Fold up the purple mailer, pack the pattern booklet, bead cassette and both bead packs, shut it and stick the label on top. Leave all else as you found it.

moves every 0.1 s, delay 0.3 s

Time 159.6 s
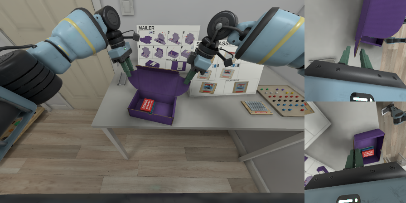C548 R537572338472596502476495403003e604530282 L472575356526596489477495403030e428536292

L500500500500501500491
R499500496501510499500
R497500491503524499500 L500500500500500500500
R495500490504529498500 L500499497501491500491
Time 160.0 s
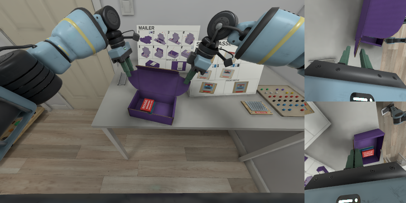C548 R537572338472596502476495403002e604530282 L472575356526596489476495403030e429536292

R494501491503528499500 L499499492502481500500e465503495
R493501492502529499500 L498500489503474500495e458501492
R492500492501533500500 L499500488503470500500e462503491
R491500493500535500500e491487502 L502500488502467500497e470502490
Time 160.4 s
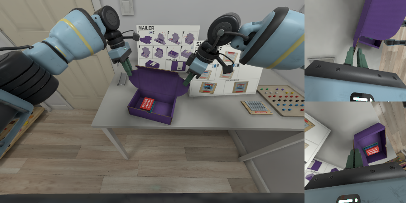C548 R535572334478596516441500419002e608528279 L472575355527596494490496401012e421537291

R490500495500536500500e485484505 L504500489501465499500
R489500496500537500500 L504500490500464499500
R489501497500536500500 L506500491499463499500
R489500498501536500500 L507500492499463499497
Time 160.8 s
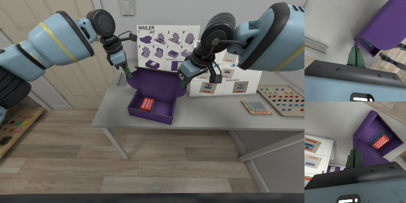C548 R532572331489596526409500459002e605522280 L472575349525596511538501407002e408537288

R488501498503536500500 L508500492499464499500
R489502497506532499500 L508500492500464499500e505492501
R491504494511522499500 L509501493501464498500e508490502
R493507491516512497500 L509502492503467497500
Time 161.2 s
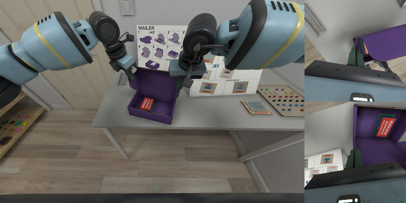C548 R527573330504596529401500513002e595518284 L475575346516596524581501441002e406535287

R495509488518505496500 L505504489507477496500
R496511486519501495500e491494501 L501505488512487495500
R496514486519499495500e487494502 L497508488515494495500
R496515487519499495500e483499505 L496510487517498495500
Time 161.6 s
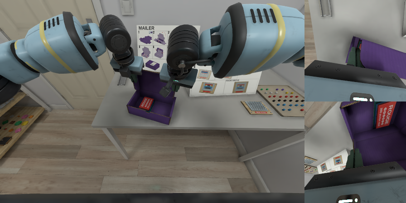C548 R523575326515588546406497535002e589515285 L479576342507593537599500483002e407533287

R497516488518499495500e479506508 L496511488517500496500
R498517489517499494500e475507509 L496512489517500496500
R499519490517498494500 L496514489517500496500
R499519490517497493500 L496514490517501497500
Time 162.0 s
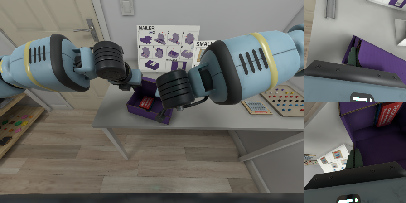C548 R522579321521568571406494533002e582514287 L478580336512578562599495487002e397538283

R500520491516497493500 L496515492518501498500
R500518492513498494500 L497516494518501498500
R500512495506499497500 L497516495518502498500e495524493
L497514496517502498500
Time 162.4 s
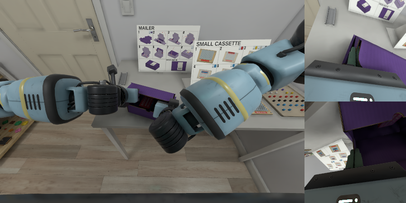C548 R522586318524541588404495528002e568520291 L476586332517556581598494483002e391548279

L499507498511500499500
L500502500
L500500501
hold
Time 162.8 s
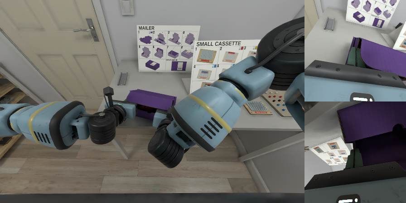C548 R522589316525535591404497527002e564523292 L475591329521537591598495479002e388557276

L500500501501500501510
L500500501501500500508
L500500501
hold
L500499499
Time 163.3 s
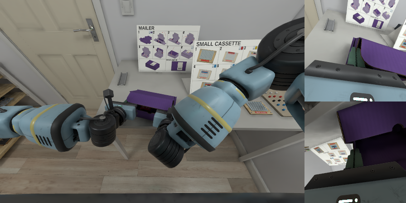C548 R522589316524535590404497527002e564523292 L475591329521536591598496479012e388557276

L499498494
L498496490
L497495488
L497495488
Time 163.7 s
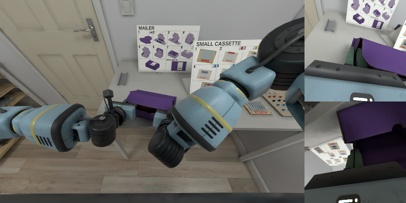C548 R522589316524535590404496527002e564523291 L475591329521536591598496479010e388557276

L498495488
L496495490498500501500e497492499
L489496496491501504500
L484496501485502506500
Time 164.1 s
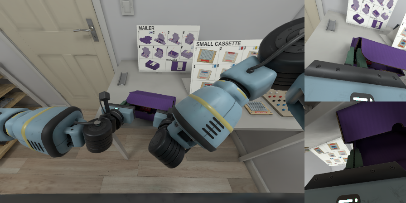C548 R522589316524535590404496527002e564523292 L474589324521536591598496479010e386557275

L484495502483502506500
L485493501483503507500
R500501500 L487489499484505510500
L490485497485508511500
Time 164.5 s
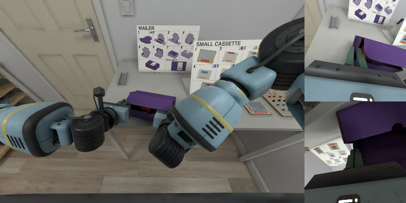C548 R522589316524535590404496527002e564523292 L469587322520551584598498478010e381548272

L494480495485511513500e499467497
L497476493486512514500e505465499
L498475492487512514500
L501478493486513513540
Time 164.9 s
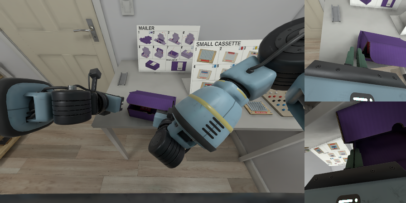C548 R522589316524535590404496527002e564523292 L464582321518571568595506468010e379535269

L508483495486514510540
L517488498487515506540
L527495501487516503540
L534500503486516500540
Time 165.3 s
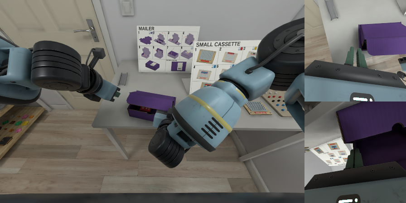C548 R522589316524536590404496527002e564523292 L464572319514586548584515448017e383524271

L536502503486516499527
L535502504487516499500
L535502504487516499500e536503519
L532504503488515498500
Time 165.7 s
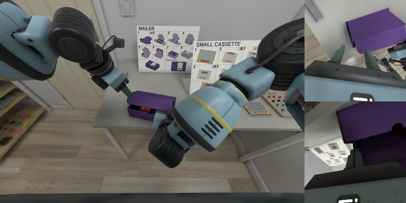C548 R522589316524535590404496527002e564523292 L476569319520595525569505428075e395524280

L520512503494508499500
L509519503499502500500
L505521502
R500501500500500500510 L504519501
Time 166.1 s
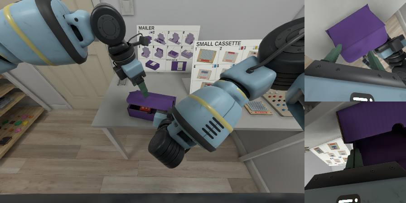C548 R522589316524535591404496527002e564523291 L490570321525597502551489415080e408526286

R500501500500500500508 L502511501
hold
hold
hold
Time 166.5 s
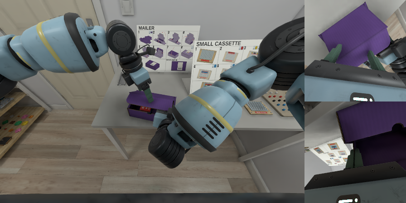C548 R522589316524535591404496527002e564523291 L492579321525597502550489414080e409530287

hold
R500499499
R499497494
R497495490e493496499
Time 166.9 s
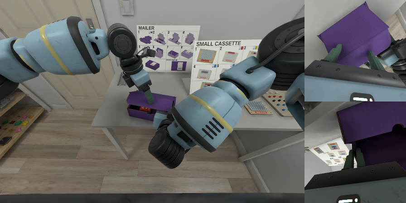C548 R522589316524535591404496527010e564523292 L493579321525597503550489414080e409530287

R496495489e492492499
R497495489e491491498
R497495489e488492497
R499495489497500501500e494489496
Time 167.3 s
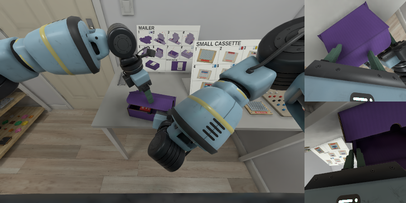C548 R521588314524535590404496527010e563522291 L492579321525597503551490414080e409530287

R507496492491500502500
R515497496485499502500
R518497497482498503500
R517497497482498503500
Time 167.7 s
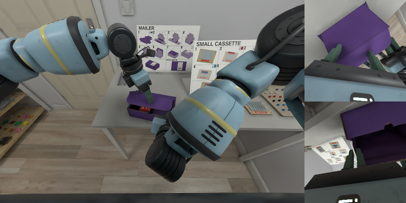C548 R521586308523539589404496526010e562517290 L493579321525597503551489414080e409530287

R516497500482498503500e549495487
R515496505483498504500e551499485
R516493513485497507500
R517491520486496510500
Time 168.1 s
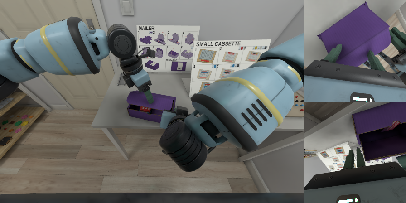C548 R528584307519562576403499524010e583512285 L492579321525597503550489414080e409530287

R517491525487495511500
R516491527487495511500
R516491527487495511500
R513493528487495511540e521507486
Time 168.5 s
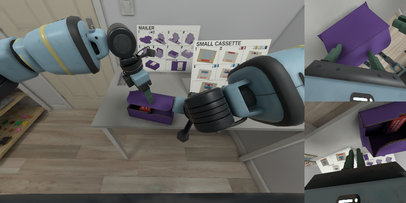C548 R535581313507579561402493520010e606514276 L492579321525597503550490414080e409530287

R505500531486496509540
R497507535485498507540
R488517538484499504540
R481522538484500502540
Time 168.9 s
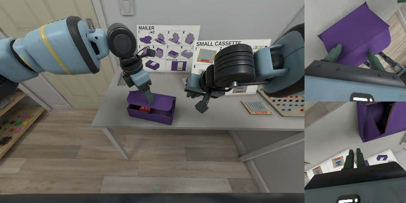C548 R540578326489589544403480516010e615518271 L492579321525597503550490414080e409530288

R477524536485501502540
R475525530488501501540
R468526517494500501500
R460528505
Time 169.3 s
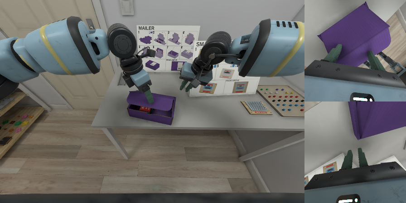C548 R534585342483596520404479520033e600525283 L493579321525597503550490414080e409530287

R458528496
R462525492e473507508
R479515495
R493504499500500500500
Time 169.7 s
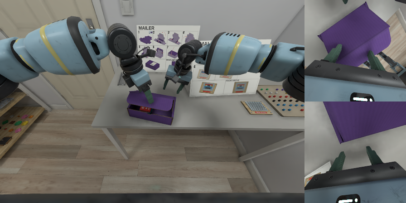C548 R519597348481598511405479522065e584533291 L492579321525597503550490414080e409530287

hold
hold
hold
hold
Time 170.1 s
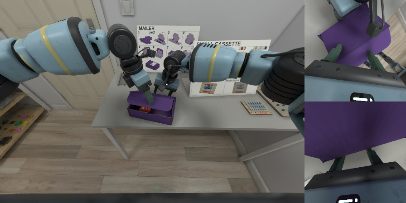C548 R511602347481598512405479522065e579534292 L492579321525597503550490414080e409530287

L500504500506498503500
L499508499512497507500
L499509499513495509500
L500508501513493508500e509486500
L500509502513492508500
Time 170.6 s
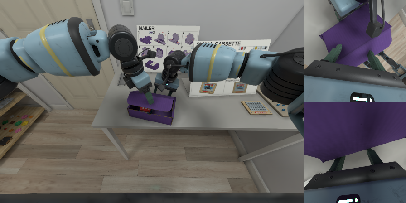C548 R511602347481598512405479522065e579534292 L492581321519597512553500415080e410529287

R500500499 L499509503513490508500
L499508505513487507500
L499509505512485506500
L499512503510487505500
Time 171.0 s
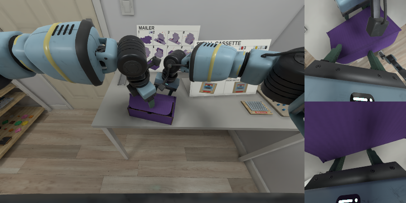C548 R511601347482598512405479522065e579534292 L492584321504595532561523424080e415523288

L498515499507491505500
L498516496504497503500
L499514494499502501500
L500507491492510499500
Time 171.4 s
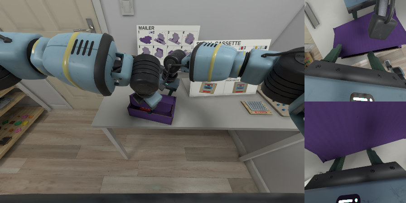C548 R511601347482598512405479522065e579533292 L491588322490589545570538440081e422522289

L501501489486517497500
L500500489484519496500e479504496
R502498501 L500502489485518496500
R510488505 L501509492491510497500
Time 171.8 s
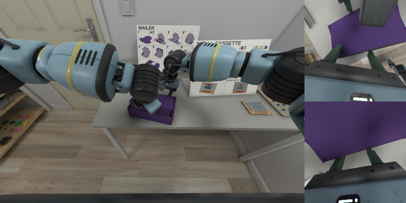C548 R511601346481598511405479522065e579533292 L491591318496593537560532427080e418524289

R518476507 L501518496
R526468501 L500522497
R531465492 L500520498
R537469485 L500513499
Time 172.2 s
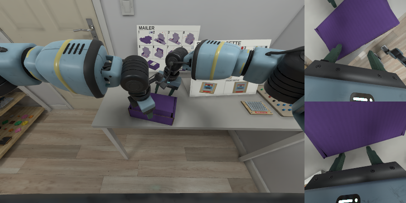C548 R515596348481598512405479522065e582531291 L491595314505597524548519414080e414528288

R540477480500500500467 L500501499
R542481478500499499500 L498480500499501500500
R543483477501495498500e539489475 L493461502e492479493
R542482477506482494500 L477461506e478479488
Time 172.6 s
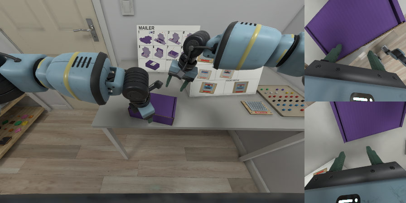C548 R531583342481597512405479521063e598524284 L491600314505597524548519414080e414531289

R543480479512470491500 L462472509500501500460e466488484
R542479480514464489500 L456481510500507502460e463493482
R542478481514464488500 L457486509501515505462
R542478481513465488500 L463489507502528508500
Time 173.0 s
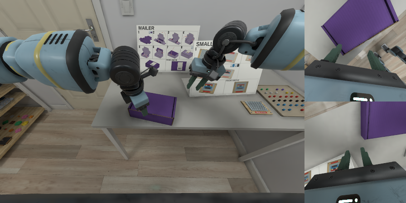C548 R550575332485597518401486495032e615520271 L482585316506597523547518414075e404524284

R541479481513465488500 L468492505502540511500
R540479482513465489500 L470493504502546513500e482498487
R540480482513465489500e528520456 L470493504502547514500e483496487
R539479483514464489500e524523457 L471493504502546514500
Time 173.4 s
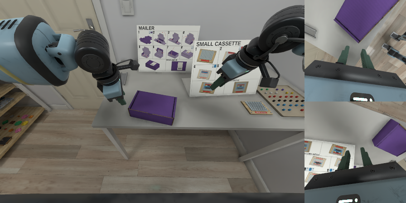C548 R568565324489594533418510444032e631522254 L465580319505597523507523403037e391523277

R538479484514464489500e520525458 L471494504502545513500
R537477486513466487500e515520462 L471493504502545513500
R538475487513470485500e509512467 L470493503502546513500
R537471490514472483500e507509472 L470493504502546513500
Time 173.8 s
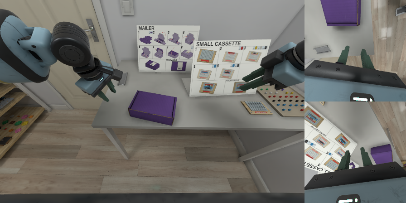C548 R585556316483587546461537416032e642532235 L452577321502597523439519423037e384523271

R537470491514471481500 L470493504503547513500
R530475494512476484500 L476494503502538511500
R514487498506488492500 L488498501501519506500
hold
